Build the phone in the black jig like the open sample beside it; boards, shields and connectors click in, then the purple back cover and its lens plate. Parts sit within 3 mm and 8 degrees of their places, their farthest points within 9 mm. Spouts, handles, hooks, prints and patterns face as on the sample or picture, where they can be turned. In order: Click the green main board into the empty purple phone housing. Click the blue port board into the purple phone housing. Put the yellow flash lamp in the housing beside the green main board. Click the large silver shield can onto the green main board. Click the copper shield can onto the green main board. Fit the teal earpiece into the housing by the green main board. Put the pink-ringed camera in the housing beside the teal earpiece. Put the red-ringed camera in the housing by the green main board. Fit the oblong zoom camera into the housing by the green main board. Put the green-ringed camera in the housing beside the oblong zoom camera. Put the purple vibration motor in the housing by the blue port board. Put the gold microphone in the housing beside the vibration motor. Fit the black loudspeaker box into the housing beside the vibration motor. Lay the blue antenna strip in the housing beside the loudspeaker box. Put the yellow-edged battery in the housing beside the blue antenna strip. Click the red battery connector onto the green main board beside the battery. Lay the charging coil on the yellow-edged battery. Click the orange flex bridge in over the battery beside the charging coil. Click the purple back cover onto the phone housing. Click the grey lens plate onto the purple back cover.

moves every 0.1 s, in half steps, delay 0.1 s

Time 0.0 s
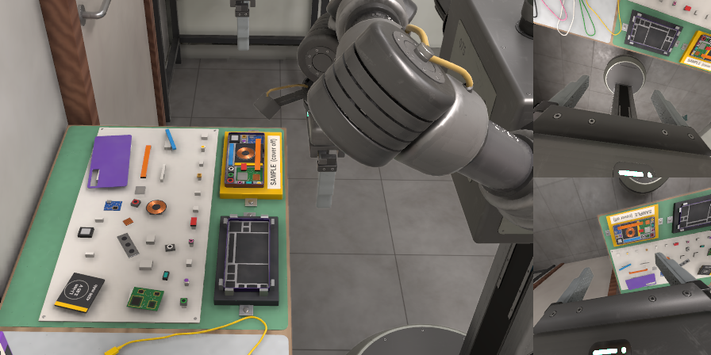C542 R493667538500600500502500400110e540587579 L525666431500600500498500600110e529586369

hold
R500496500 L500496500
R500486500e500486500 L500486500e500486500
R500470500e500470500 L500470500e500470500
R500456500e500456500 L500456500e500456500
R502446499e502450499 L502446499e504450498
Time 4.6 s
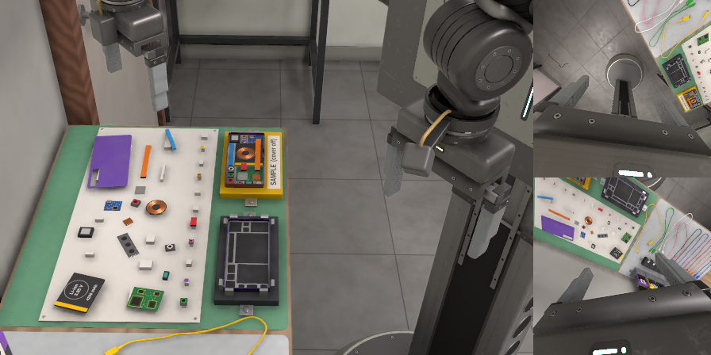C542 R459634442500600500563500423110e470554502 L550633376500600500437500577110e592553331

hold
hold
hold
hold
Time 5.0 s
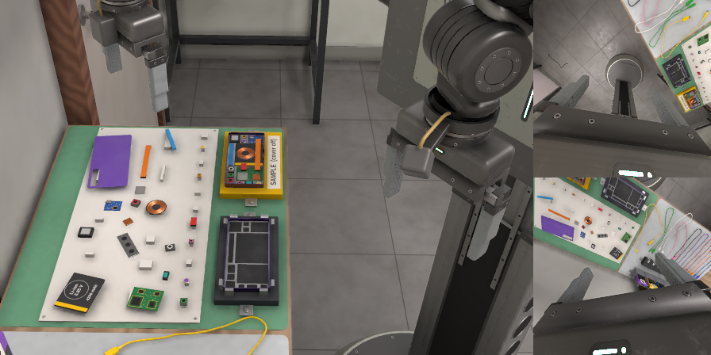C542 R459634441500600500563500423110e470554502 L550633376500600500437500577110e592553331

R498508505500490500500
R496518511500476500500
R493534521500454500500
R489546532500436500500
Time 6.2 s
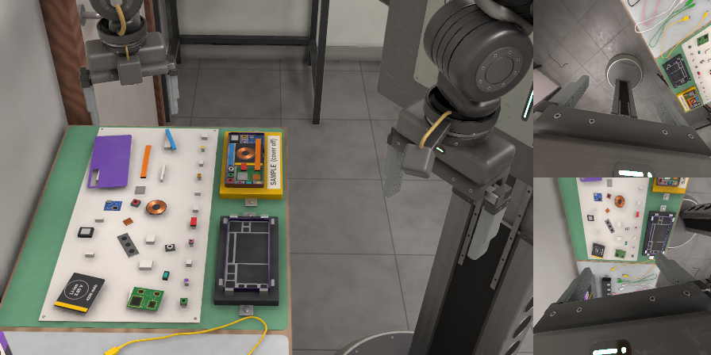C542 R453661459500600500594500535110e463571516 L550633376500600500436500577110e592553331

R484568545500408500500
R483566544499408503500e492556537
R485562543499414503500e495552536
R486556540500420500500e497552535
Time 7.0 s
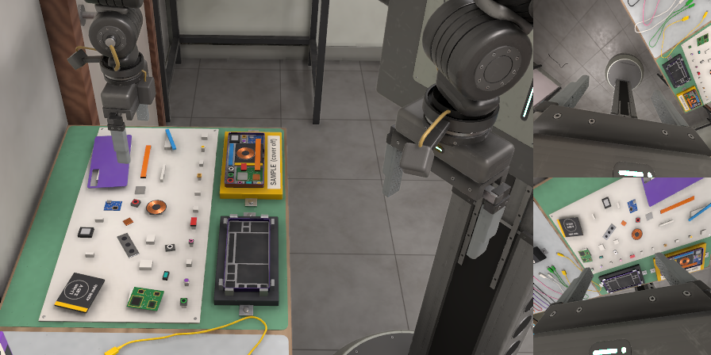C542 R447685475500600500509500600110e460591529 L550633376500600500436500577110e592553331

R501502502
hold
R500500500
hold
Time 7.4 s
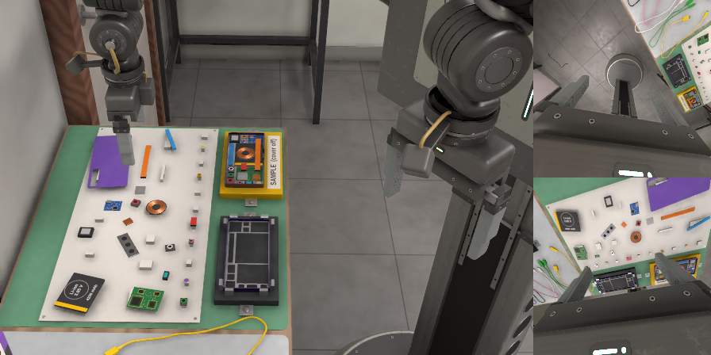C542 R447686476500600500501500600110e460592530 L550633376500600500437500577110e592553331

hold
hold
R504500489501500502460
R506502477500502500460
R508512458500504500460
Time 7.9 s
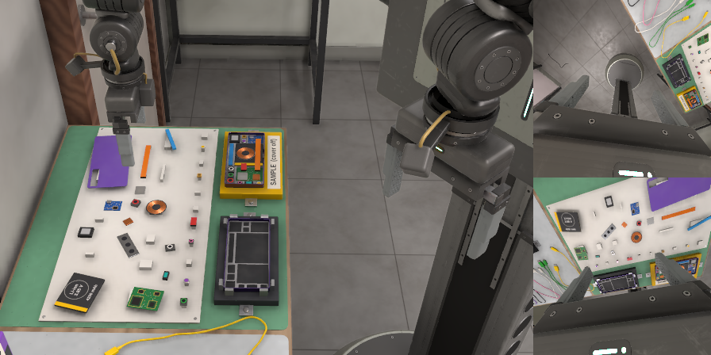C542 R447686475500600500501500600110e460592529 L550633376500600500437500577110e592553331

R510526444500506500460
R514550429500508500461e476532427
R517570421500508500500e475546417
R518590418500508500500
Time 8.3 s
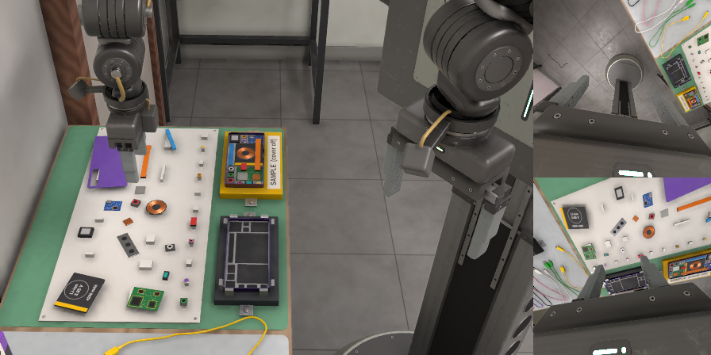C542 R450693463500600500506500600055e456594518 L550633376500600500437500577110e592553331

R517598416498508501500
R518604418498510501500
R516604419498510501500
R516596423500508500500
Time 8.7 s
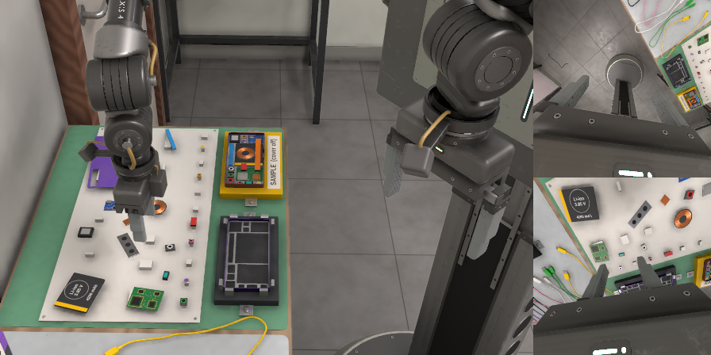C542 R453714446500600500512500599052e452607498 L550633376500600500436500577110e592553331

R515586430498506501500
R511574441498506501500e514552429
R508556458
R505532473
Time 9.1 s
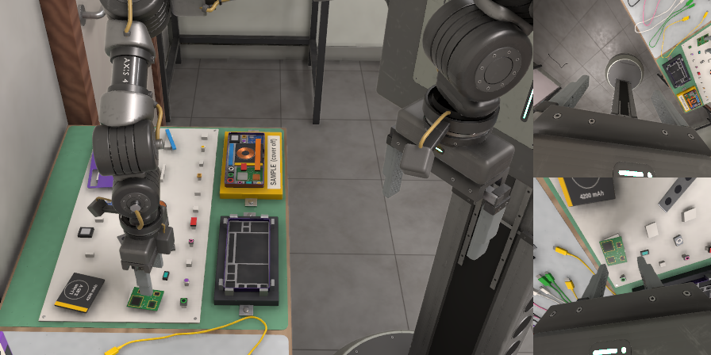C542 R456730432500600500517500599052e454621481 L550633376500600500437500577110e592553331

R505518487501502502500
hold
R500502500
hold
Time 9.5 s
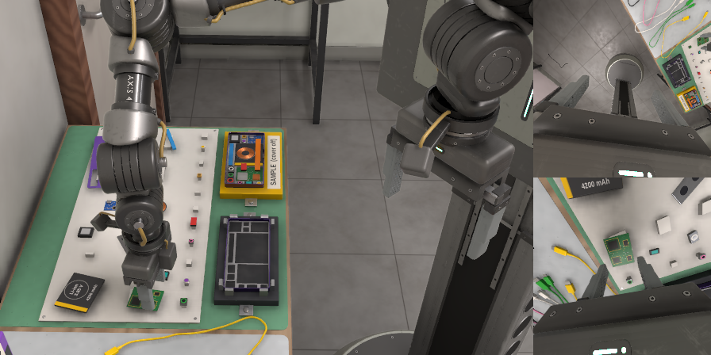C542 R456734430500600501518499598052e456624476 L550633376500600500437500577110e592553331

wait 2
R500506500
R502512499497498499500
R503518501
R501520502500498500500
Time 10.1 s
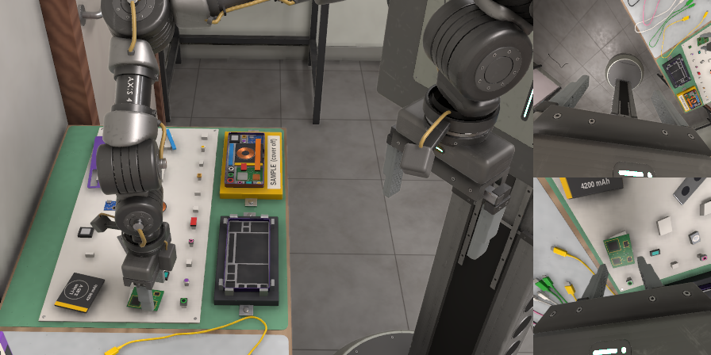C542 R457735430500600500518500598052e456625476 L550633376500600500436500577110e592553331

R500518500
R500514500
R500508500
R500504500
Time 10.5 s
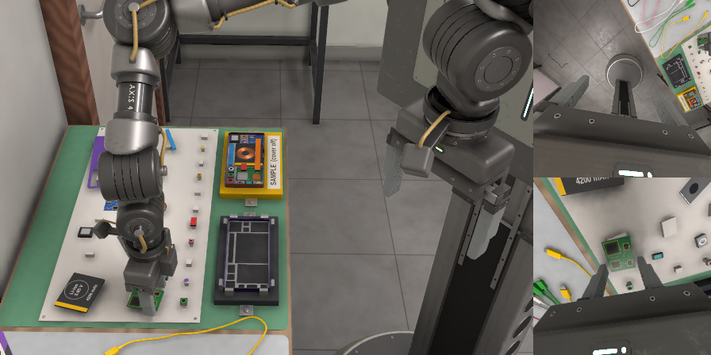C542 R456739430500600500517500599052e457628475 L550633376500600500436500577110e592553331

R500502500
hold
hold
hold
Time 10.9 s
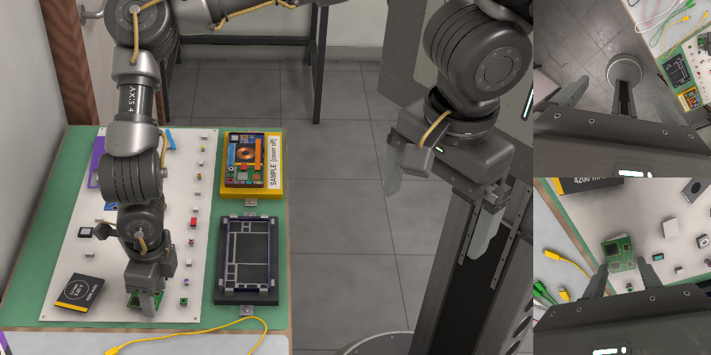C542 R456740430500600500517500599052e457628475 L550633376500600500436500577110e592553331

R502498499500500500489
hold
R500500500
hold
hold
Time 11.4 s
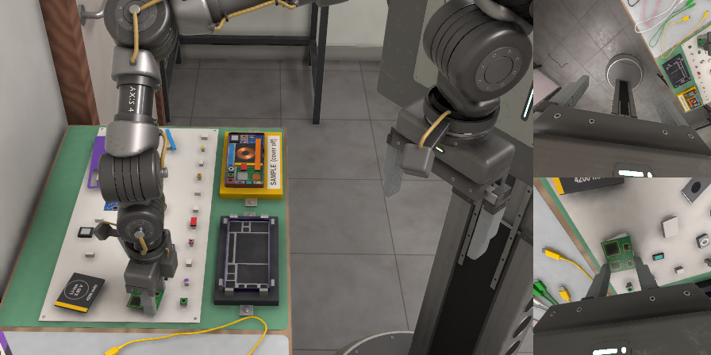C542 R457739430500600500517500599043e457628475 L550633376500600500437500577110e592553331

R500500500
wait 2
R500490500
R503480501
R515470504500498500500
R534468510500496500500
R565468519500494500500
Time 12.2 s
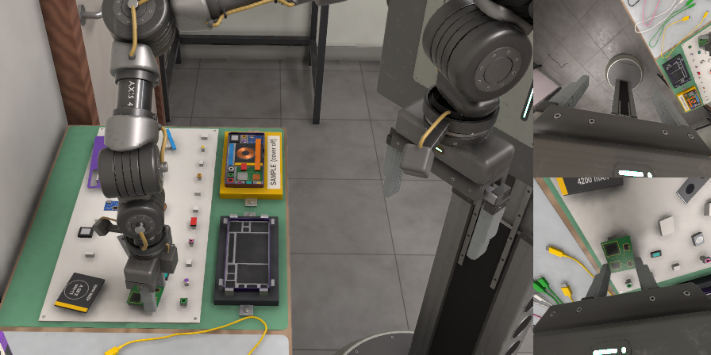C542 R458736430500600500516500599043e456626476 L550633376500600500437500577110e592553331

R591474527500490500500
R614484533500488500500e498496505
R622494536500488500500e504508489
R624504535502488499500e508522476
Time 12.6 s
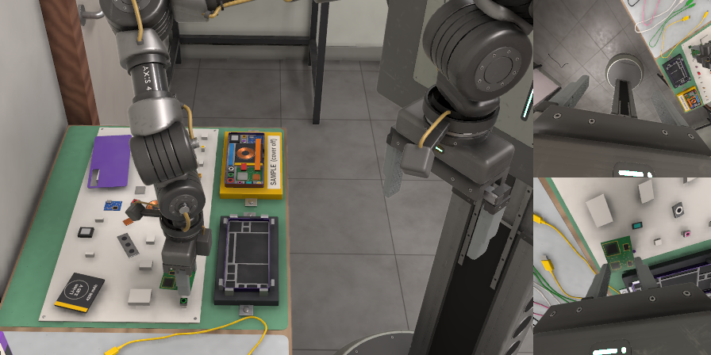C542 R474731435499600500510500599043e455623479 L550633376500600500437500577110e592553331

R616512532501488497500e512530470
R595514527499490498500
R572514520500494500500
R547510515
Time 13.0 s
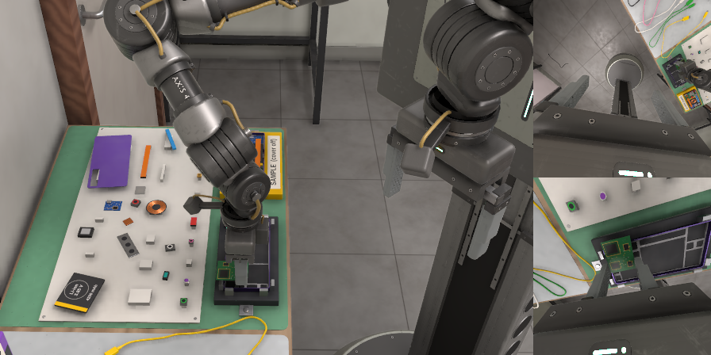C542 R497732442500600499502501600043e457628474 L550633376500600500436500577110e592553331

R524506508502498499500
R508502503
hold
hold
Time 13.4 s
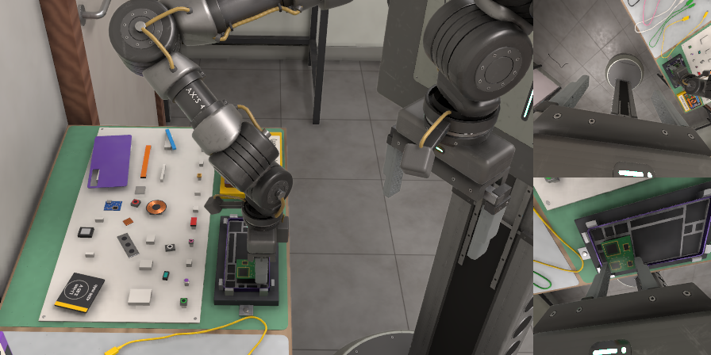C542 R504734444500600500501500600043e459632471 L550633376500600500437500577110e592553331

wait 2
R501506502
R502512504
R502514504
R501512502
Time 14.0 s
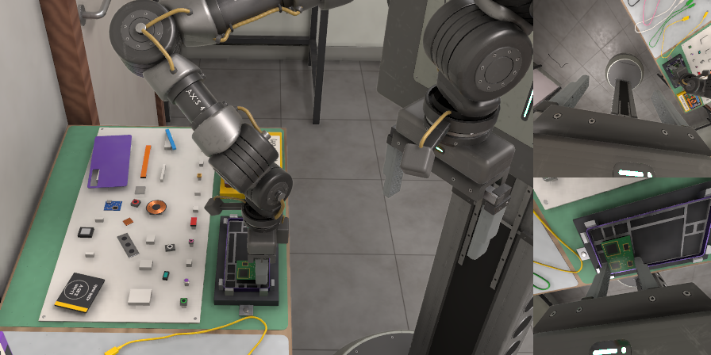C542 R504735444500600500500500600043e459633471 L550633376500600500437500577110e592553331

R500508500498500501500
R502504499498500501505
hold
hold
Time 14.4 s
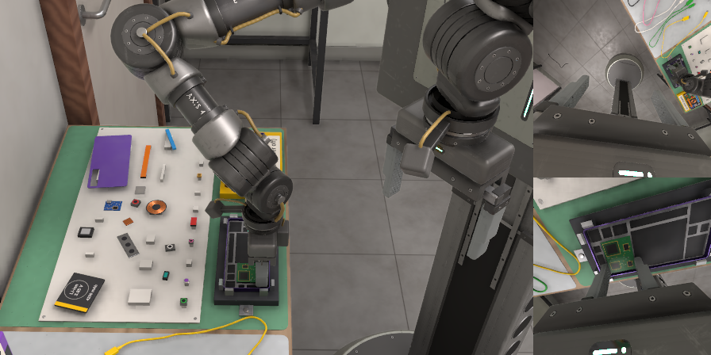C542 R504737444500600500501500600043e459634472 L550633376500600500437500577110e592553331

hold
hold
R500496500
R497494499500500500464
R488494499
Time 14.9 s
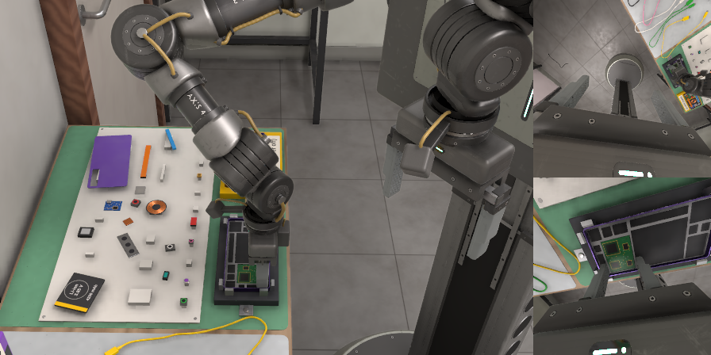C542 R504737444500600500500500600048e459634472 L550633376500600500436500577110e592553331

R480498501
R478500500
R482500500
hold
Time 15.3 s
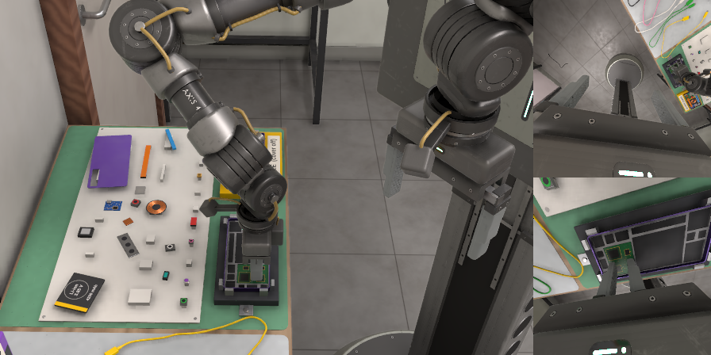C542 R501736444500600500501500600013e458633474 L550633376500600500437500577110e592553331

hold
R500500500
hold
hold
R501504502
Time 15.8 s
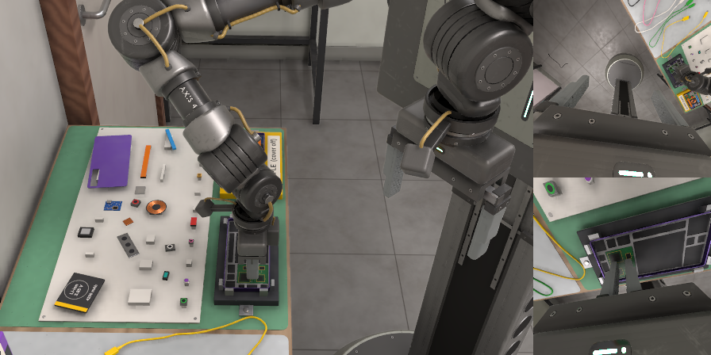C542 R499736444500600500501500600012e458632475 L550633376500600500436500577110e592553331

R500508500
R500510500
R500510500
R500512500
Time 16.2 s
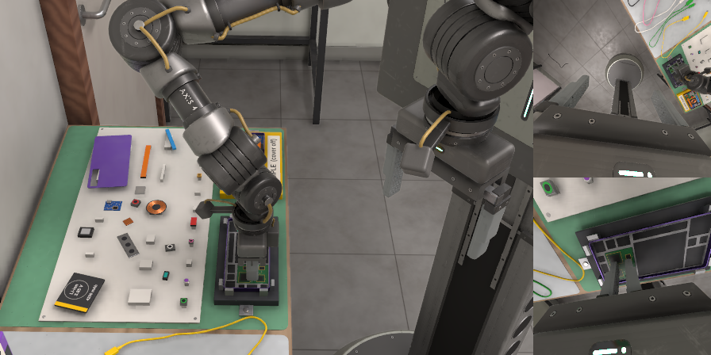C542 R499737444500600500500500600012e458633475 L550633376500600500437500577110e592553331

R500514500
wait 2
R500520500
R500526500
R500530500
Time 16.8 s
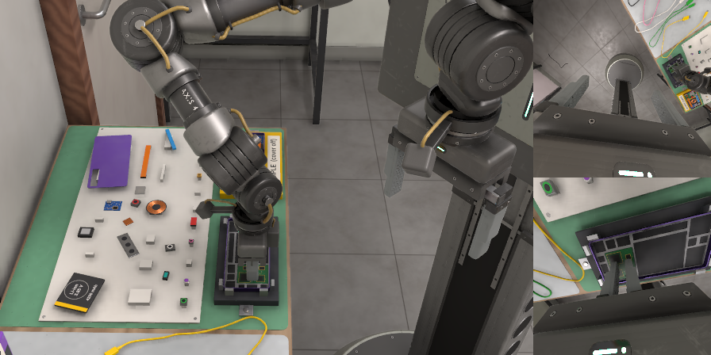C542 R499737444499600500501500600012e458633475 L550633376500600500437500577110e592553331

R500534500
R500534500
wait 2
R500524500
R500512500
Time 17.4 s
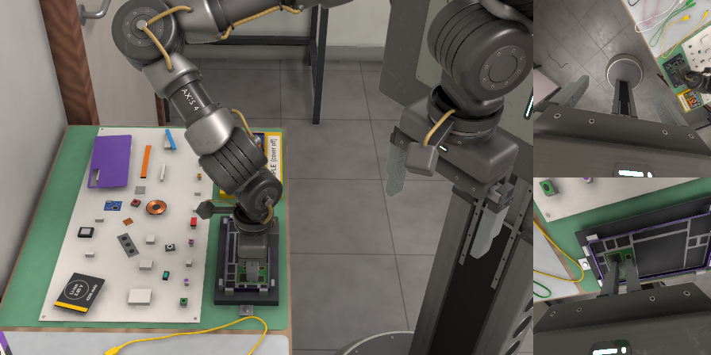C542 R499737444499600500501500600012e458634475 L551633376500600500437500577110e592553331

R500494500e497488495
R498478501499500498505e495476498
R488468508500508500500e491472513
R474472519500518500500e486472536
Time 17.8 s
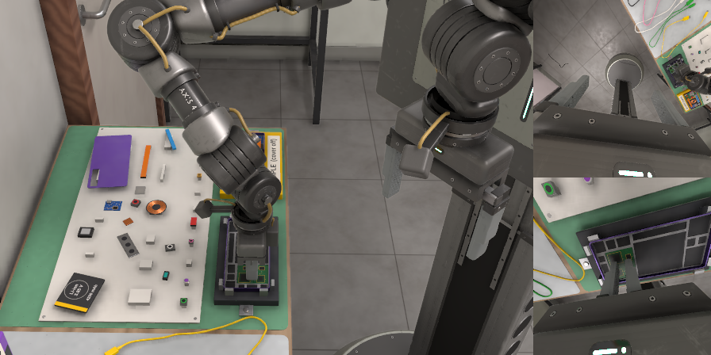C542 R499736444500600500500500600012e458632474 L550633376500600500436500577110e592553331

R447480537500534500500e482474569
R421486552500548500500e478472602
R398490565500558500500e484470621
R390494571500566500500
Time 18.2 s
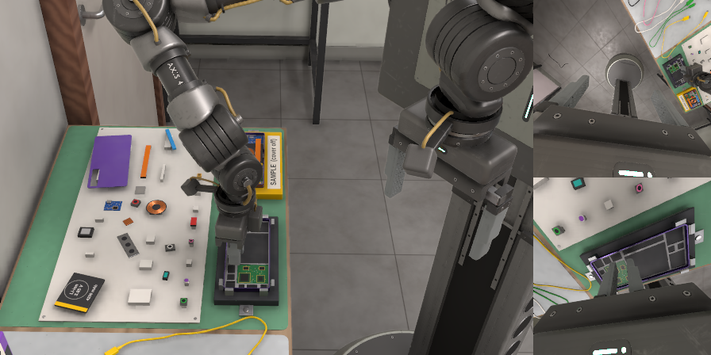C542 R490731450500600500522500598017e454626487 L550633376500600500436500577110e592553331

R387496575500568500500
R387498575500570500500
R388500572500568500500
R388502572500568500500e513486572
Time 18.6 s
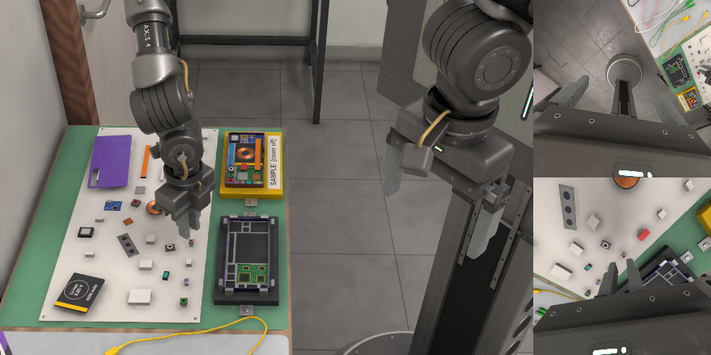C542 R467730465500600500564500577017e454622511 L550633376500600500437500577110e592553331

R387504573500568500500
R387506573500568500500
R394510570501566502500
R404514563501560502500
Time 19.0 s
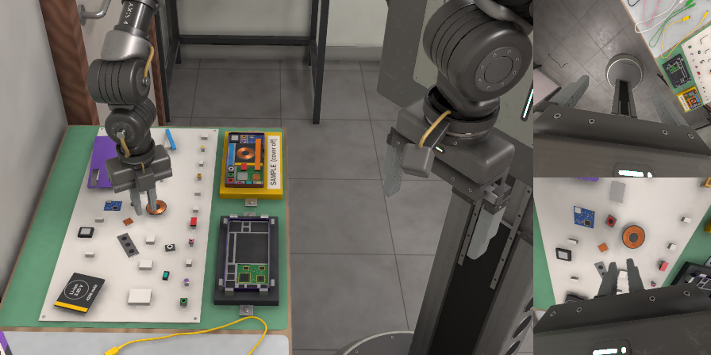C542 R444731480501600500592499538017e457620524 L550633376500600500436500577110e592553331

R423516551501548502500
R439514539500536500500
R463510525500522500500
R479506512501512502500
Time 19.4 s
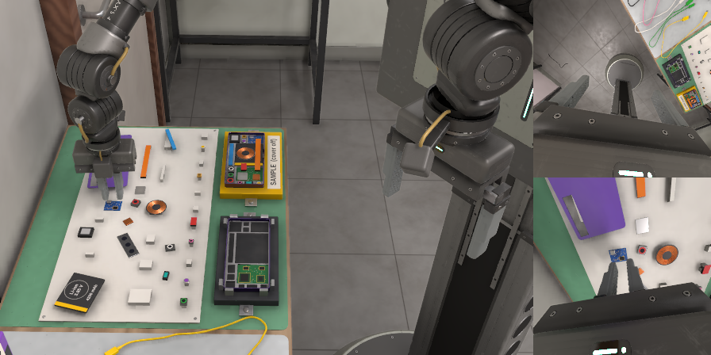C542 R427734491501600500600500504017e458623525 L550633376500600500437500577110e592553331

hold
R498500501
R500500500500500500500e497494495
R500500500
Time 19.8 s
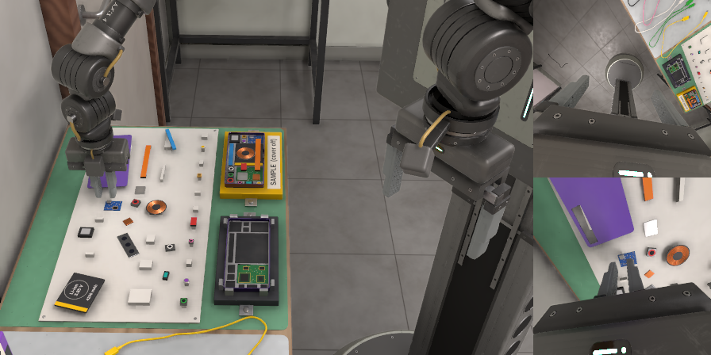C542 R424735493500600500600500498017e458624525 L550633376500600500437500577110e592553331

hold
hold
R502506499
R502512499
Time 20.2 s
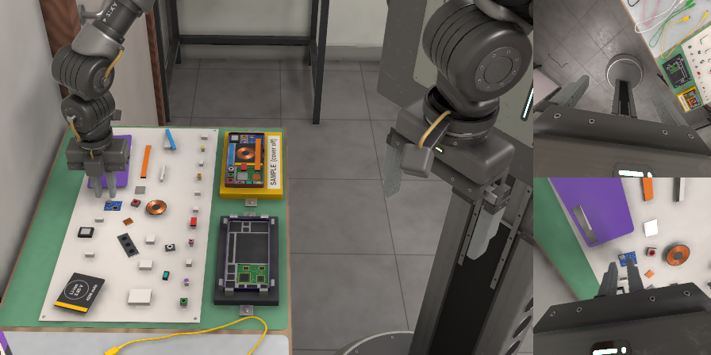C542 R424735493500600500600500498017e457623524 L550633376500600500437500577110e592553331

R500522500500498500500
R500526500
R500524500
R500516500
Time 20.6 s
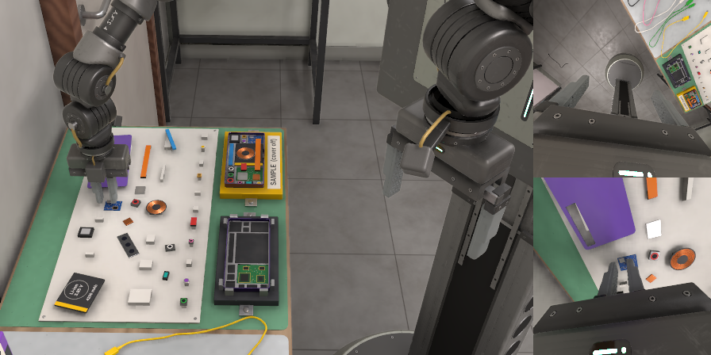C542 R424739492500600500600500499017e457626523 L550633376500600500437500577110e592553331

R500508500
R500504500
hold
hold
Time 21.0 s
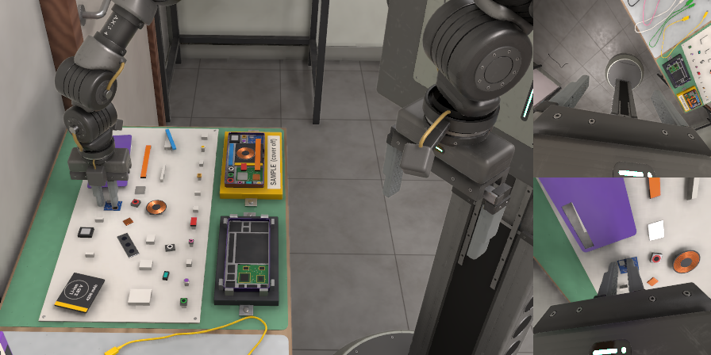C542 R424741493500600500600500499017e457627522 L550633376500600500437500577110e592553331

R502500499500500500490
hold
R500500500
hold
hold
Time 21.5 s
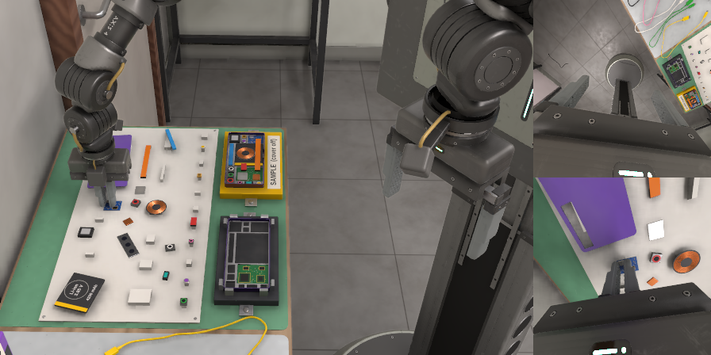C542 R424741493500600500600500499008e457627522 L550633376500600500436500577110e592553331

hold
R500494500
R500486500
R500476500
R504472498
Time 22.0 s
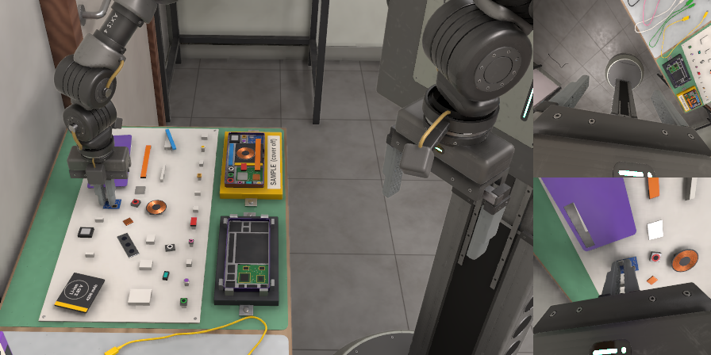C542 R424739493500600500600500499008e457627522 L550633376500600500437500577110e592553331

R516468497
R536468491
R565468484
R594474479
